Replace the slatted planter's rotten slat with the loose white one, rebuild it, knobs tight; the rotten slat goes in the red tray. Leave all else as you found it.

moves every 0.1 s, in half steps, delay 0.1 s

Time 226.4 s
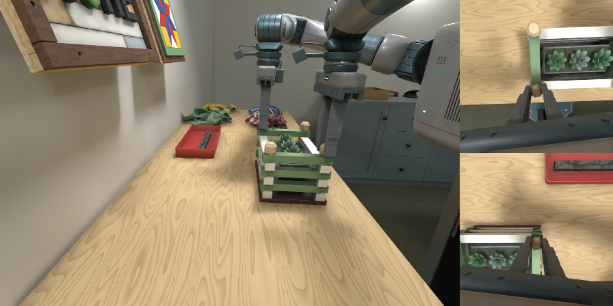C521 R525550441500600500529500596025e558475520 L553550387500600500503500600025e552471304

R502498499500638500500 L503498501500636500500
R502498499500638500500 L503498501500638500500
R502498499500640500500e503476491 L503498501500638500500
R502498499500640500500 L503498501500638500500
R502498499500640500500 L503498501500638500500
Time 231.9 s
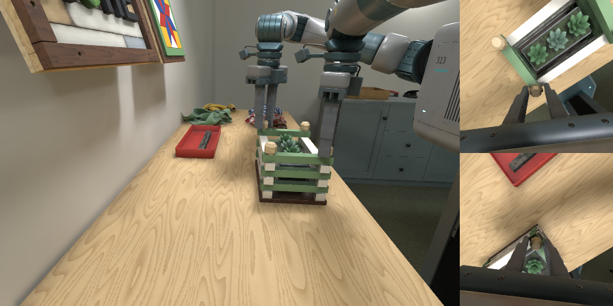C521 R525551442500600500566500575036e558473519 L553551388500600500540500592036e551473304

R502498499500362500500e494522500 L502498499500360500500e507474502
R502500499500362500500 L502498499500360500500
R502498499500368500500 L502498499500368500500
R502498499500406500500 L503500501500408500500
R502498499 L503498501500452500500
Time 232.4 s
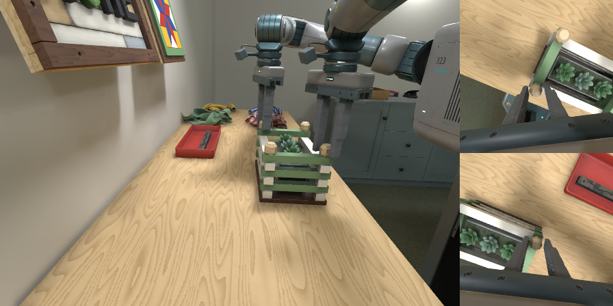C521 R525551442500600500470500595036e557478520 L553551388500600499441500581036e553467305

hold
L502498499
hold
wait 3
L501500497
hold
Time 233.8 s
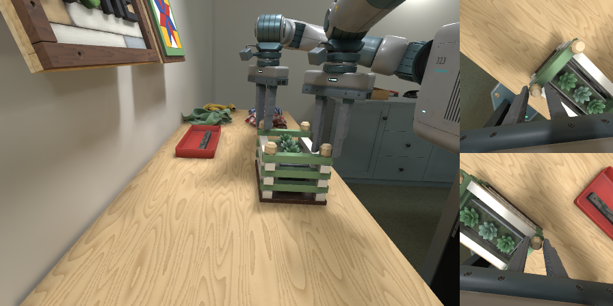C521 R525551441501600500452500588025e557479520 L553551387500600500428500569036e553467305

R502498499500596500500 L502498499500596500500e494520495
R502498499500622500500 L502498499500622500500
R503498501500632500500e503480495 L503498501500634500500
R502498499500634500500 L503500501500636500500
R503498501500636500500 L503500501500638500500e493526498
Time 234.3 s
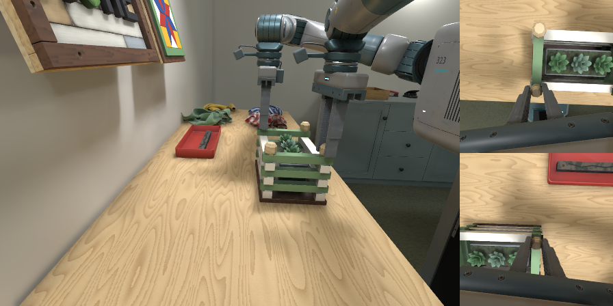C521 R525551441500600499526500597025e558476520 L553551387500600500496500600027e552470304

R502498499500636500500 L503500501500636500500
R502498499500636500500e501478489 L503500501500638500500
R502498499500636500500 L502500499500636500500
R502498499500636500500e503474489 L502500499500638500500
R503498501500636500500 L502500499500636500500
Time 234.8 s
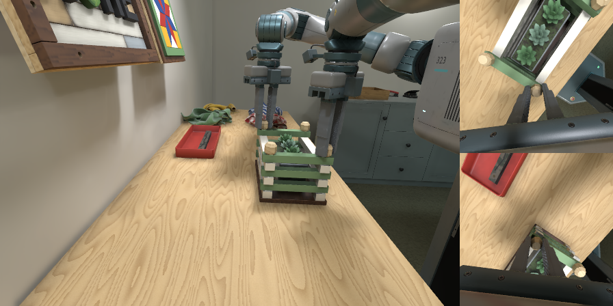C521 R525551441500600500596500529025e559471519 L553551387500600500583500555027e551476303

R503498501500636500500 L502500499500638500500e494526502
R503498501500636500500 L502500499500638500500
R503498501500636500500e502474487 L502500499500638500500
R503498501500636500500 L502500499500636500500
R502498499500636500500e504472486 L502500499500636500500
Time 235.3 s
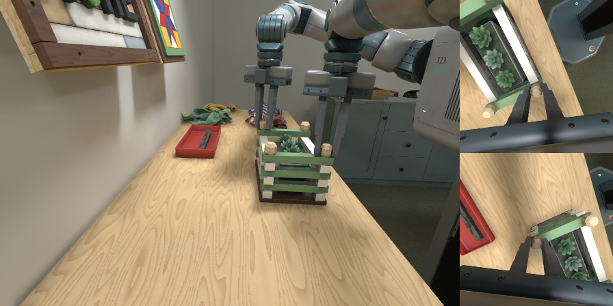C521 R525551441499600500575500434025e560465517 L553551388500600500590500457027e550481303

R502498499500634500500 L502500499500636500500
R502498499500634500500e505468484 L502500499500638500500e496520501
R502498499500636500500 L502500499500638500500
R503498501500636500500 L502500499500638500500
R502498499498636501500e507468481 L502500499500636500500
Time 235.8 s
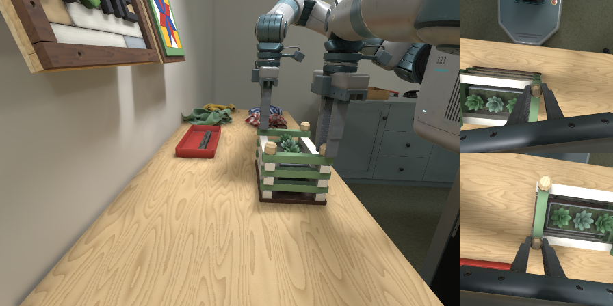C521 R525551441500600501483501401025e561458514 L554551387500600500510500401027e549486303

R502498499498636501500 L502500499500636500500
R502498499500636500500 L500500500500638500500e497520503
R502498499500628500500 L500500500500630500500
R502498499500592500500 L502500499500592500500
L503500501500548500500
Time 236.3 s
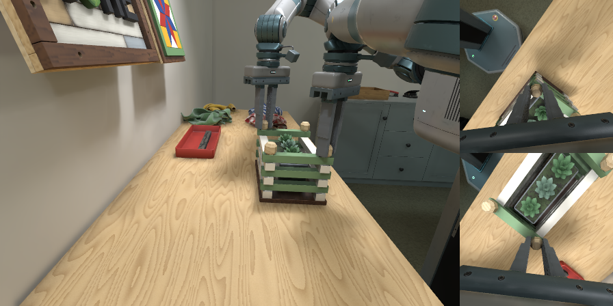C521 R525551441500600500409500459025e563451510 L553551387500600500422500437027e548490303

hold
hold
hold
L502500499
L502500499500516500500
R502498499500504500500 L502500499500544500500
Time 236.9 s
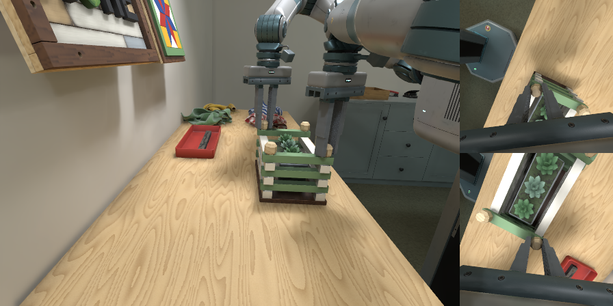C521 R525551441500600500405500470025e564449509 L553551387500600500415500448027e548491304

L502500499500570500500
L502500499500584500500
L502500499500572500500e499508498
L502498499500544500500
hold
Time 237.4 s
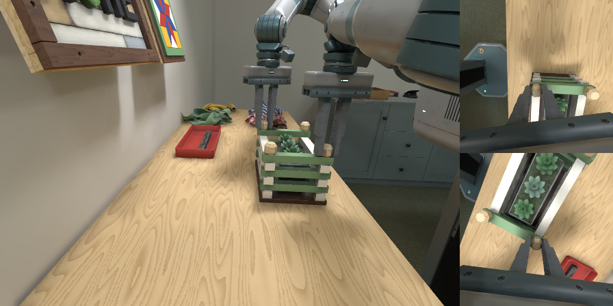C521 R525551441500600500405500470025e564449509 L553551387500600500401500490025e548493304

L502498499500508500500
hold
hold
L503498501500494500511
L503498501500480500500
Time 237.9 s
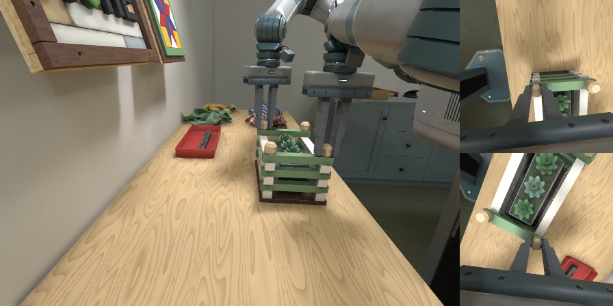C521 R525551441500600500405500470025e564449509 L553551387500600500400500498025e548492304

L503498501500446500500
L502500499500410500500
L502500499501386502500
L502498499501376502500
L502498499500374500500e503484497
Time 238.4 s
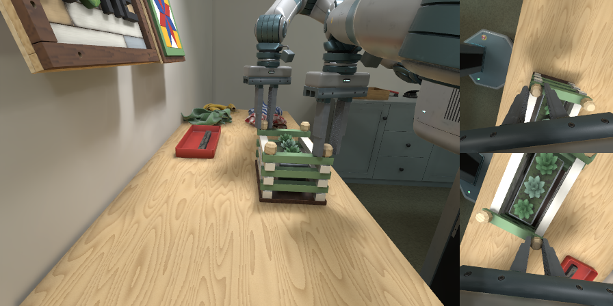C521 R525551441500600500404500470025e564449509 L553551387500600500411500454036e548491304

L502498499500374500500
L502498499500374500500
L502498499500374500500e505480494
L502498499500372500500
L502498499500372500500
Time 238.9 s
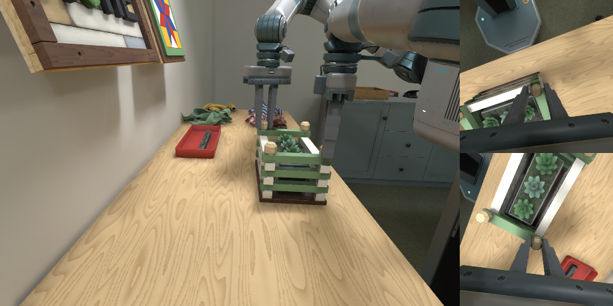C521 R525551441500600500404500471025e564449509 L553551387500600500485500401036e549487303

L503498501500372500500
L503498501500380500500
L503498501500416500500
L502500499500456500500
hold
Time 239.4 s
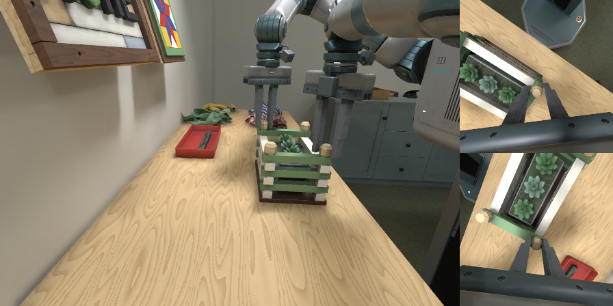C521 R525551441500600500404500471025e564449509 L553551388500600500567500426036e549484303

hold
hold
hold
L502498499500500500464
hold
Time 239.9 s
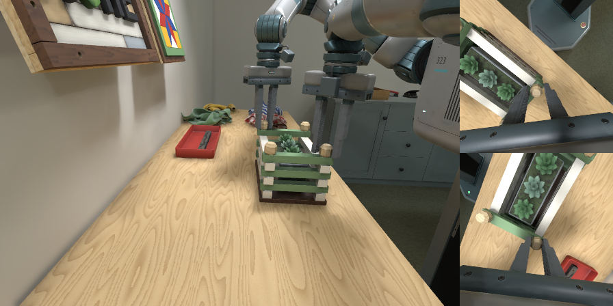C521 R525551441500600500404500471025e564449509 L553551387500600500572500430034e549484303

hold
hold
L502498499500524500500e501496502
L502498499500568500500
L502498499500584500500
L502498499501562502500
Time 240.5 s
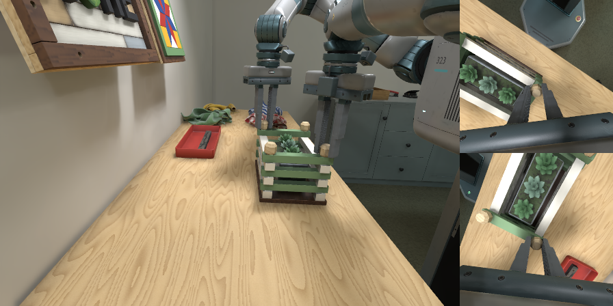C521 R525551441500600500404500471025e564449509 L553551387501600500556500417025e549483303

hold
L503498501
hold
hold
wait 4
L503498503500540500500
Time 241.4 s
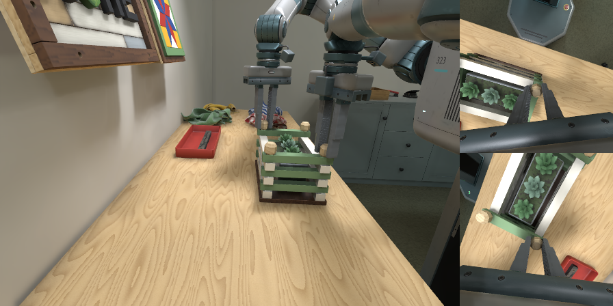C521 R525551441500600500404500471025e564449509 L553551387500600500540500408026e549485303

L503498503500570500500
L503498501500566500500
hold
hold
hold
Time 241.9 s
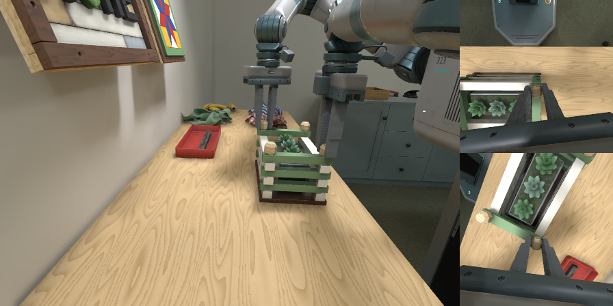C521 R525551441500600500404500471025e564449509 L554551387501600500509500400027e549486303

hold
L501498502500530500500
L501498502500556500500
L501498502501576502500
L501498502501576502500e499506503
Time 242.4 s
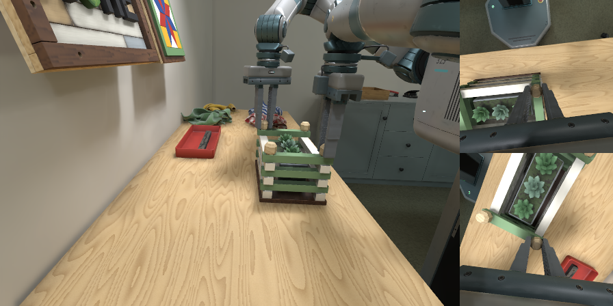C521 R525551441500600500404500471025e564449509 L554551387501600500494500400027e549487303

L501498502501554502500
L501498502500532500500
hold
hold
hold
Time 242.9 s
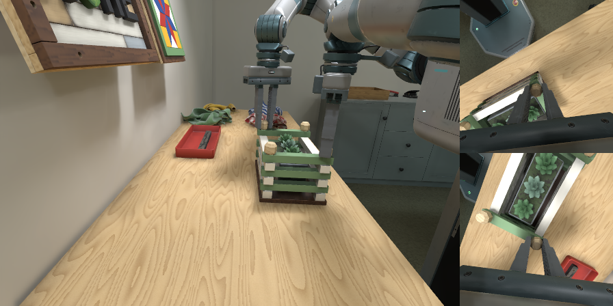C521 R525551441500600500404500471025e564449509 L553551387500600499460500408026e548488304

hold
L503498501500540500500
L503498501500570500500
L503498501500566500500
L503498501502538499500
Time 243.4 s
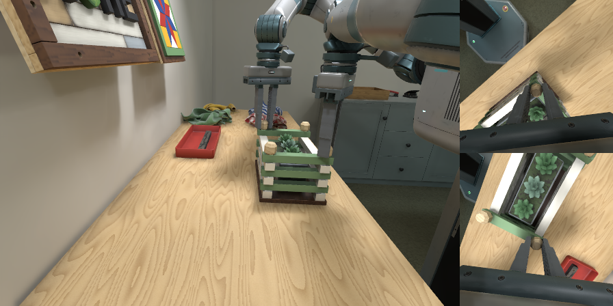C521 R525551441500600500404500471025e564449509 L553551387500600499439500420028e548489304

hold
hold
L503498501500502500500
hold
L503498501500518500500
L503498501500548500500
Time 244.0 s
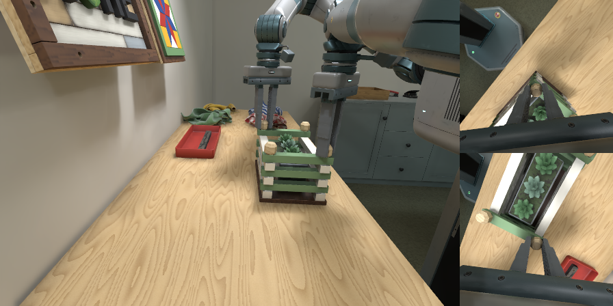C521 R525551441500600500404500471025e564449509 L553551388500600500432500427027e548490304

L503498501500576500500
L503498501500590500500
L504498501500576500500e499510496
L504498499500548500500
hold
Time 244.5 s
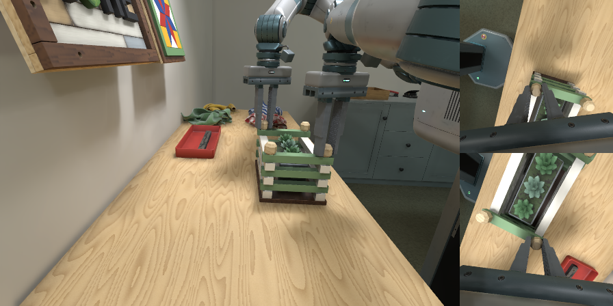C521 R525551441500600500404500471025e564449509 L553551388500600499406500466027e548492304

hold
hold
hold
L503498501500494500510
L503498501500480500509
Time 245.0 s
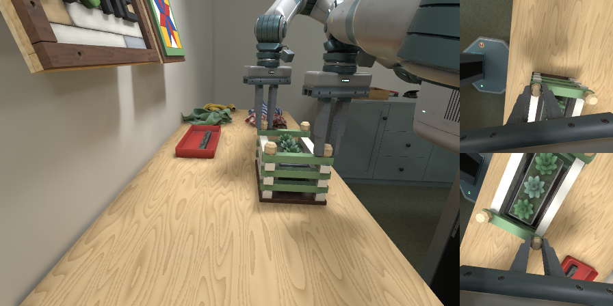C521 R525551441500600500404500471025e564449509 L553551388500600499403500475028e548492304

L503498501500442500500
L502498499500400500500
L502498499501372502500
L502498499501362502500e505478494
L502500499500358500500
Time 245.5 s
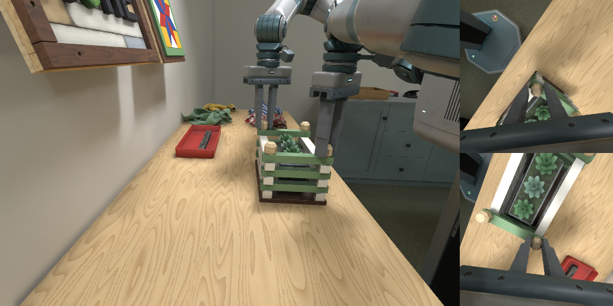C521 R525551441500600500404500471025e564449509 L553551388500600500434500424036e548490304

L502498499500358500500
L502498499500356500500
L502498499500356500500e504482499
L502498499500356500500
L502498499500358500500
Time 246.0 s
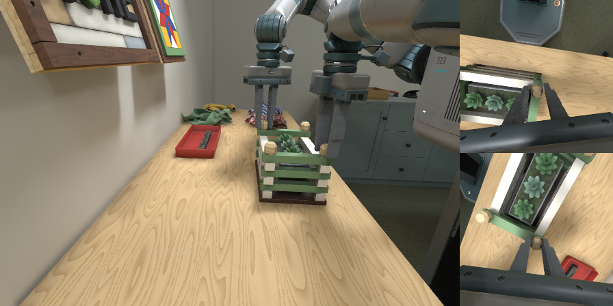C521 R525551441500600500404500471025e564449509 L554551388500600500535500406036e549486303

L502498499500358500500e505478496
L502500499500366500500
L502498499500404500500
L503498501500450500500
hold
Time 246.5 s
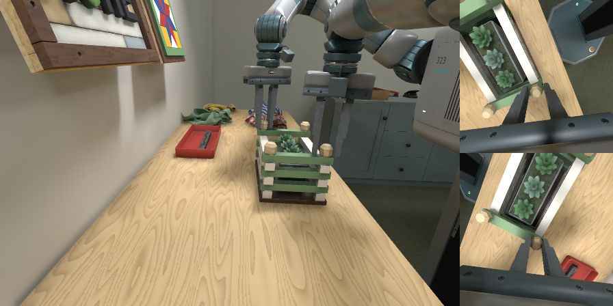C521 R525551441500600500404500471025e564449509 L553551388500600500596500471036e550481303

hold
hold
hold
L502500499500500500464
hold
hold
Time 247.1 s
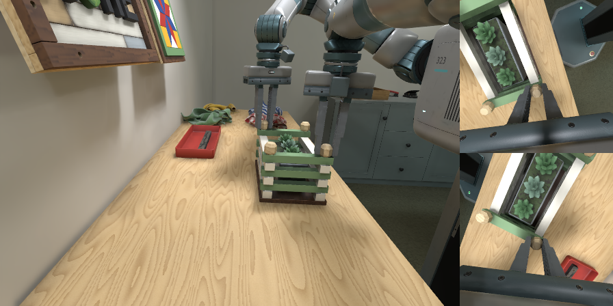C521 R525551441500600500404500471025e564449509 L553551388500600500597500474025e550481303

hold
L502500499500522500500
L502500499500560500500
L502500499500576500500
L502500499500558500500
hold
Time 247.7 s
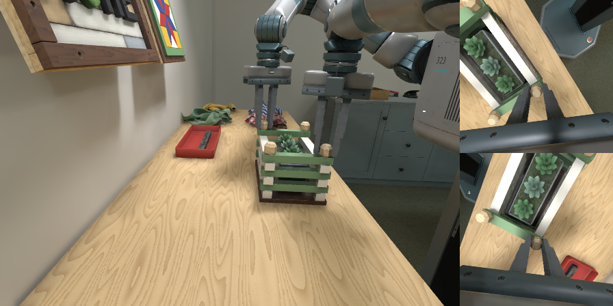C521 R525551441500600500404500471025e564449509 L553551388501600500585500448028e550482303

hold
hold
hold
L503498501500538500500e499502503
L503498501500566500500
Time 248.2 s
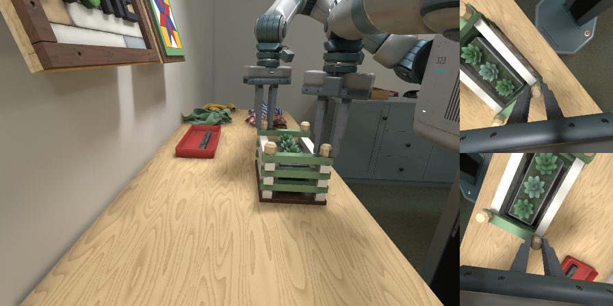C521 R525551441500600500404500471025e564449509 L553551388501600500581500441027e549483303

L501498502500562500500
L500498500
L500498500501512502500
hold
hold
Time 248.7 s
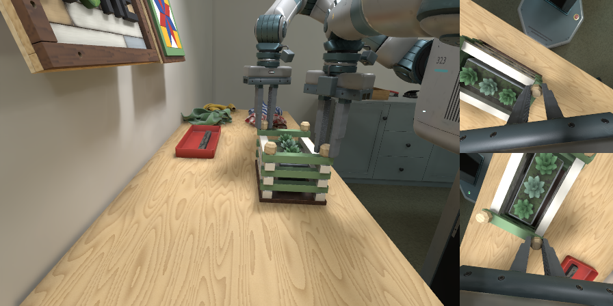C521 R525551441500600500404500471025e564449509 L554551388501600500559499419026e549484303

hold
L501498502500530500500
L501498502500562500500
L501498502500584500500
L501498502500592500500e497514497
L501498502501596502500
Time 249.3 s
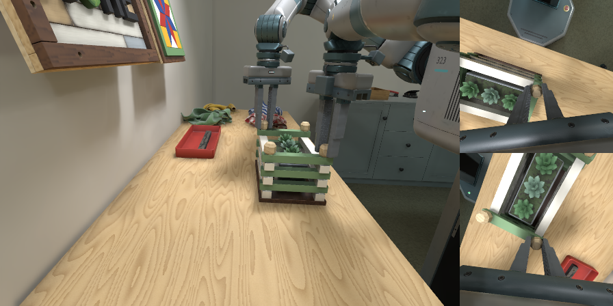C521 R525551441500600500404500471025e564449509 L554551387501600500536499407027e549485303

L501498502503592501500
L501500504502566499500
L501500504
hold
hold
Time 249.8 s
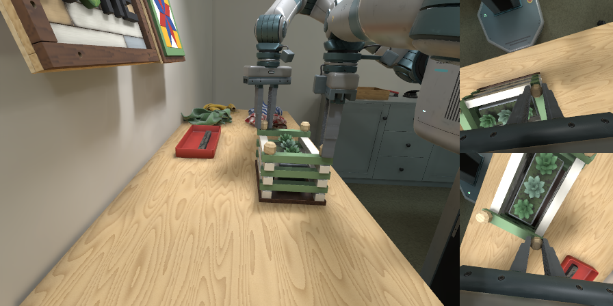C521 R525551441500600500404500471025e564449509 L553551387501600500481500402026e549488303

hold
L503500503501530502500
L503500503501562502500
L503500503500584500500e497514503
L501498504500594500500
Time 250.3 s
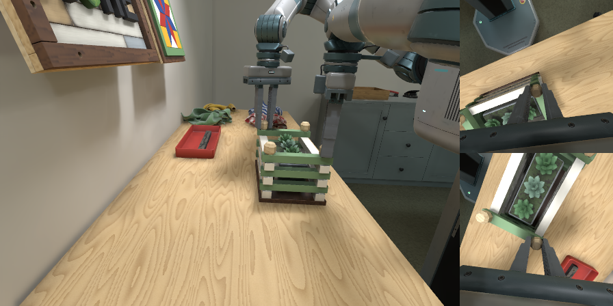C521 R525551441500600500404500471025e564449509 L553551387500600500466500406026e548488303

L502498506502596499500
L504498505502592499500
L505498503500566500500
L505500503500536500500
hold
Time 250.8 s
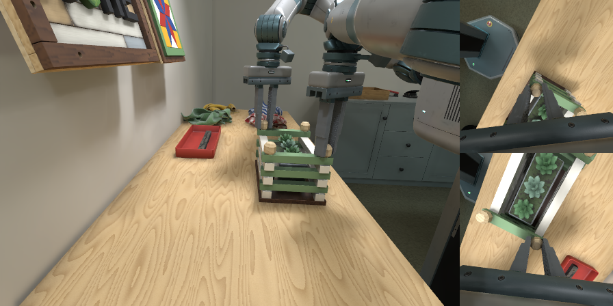C521 R525551441500600500404500471025e564449509 L553551387500600500417500445027e548491304

hold
hold
L505500503500492500511
L505500503500478500500e500494500
L504498501500444500500
